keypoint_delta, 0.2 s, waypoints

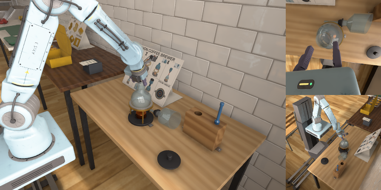R 14 410 797, 27 88 38, 82 0 -57, 56. Camera 641, 1 51 86, 100 -2 0

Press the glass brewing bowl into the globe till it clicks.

R502480495496502496502497505
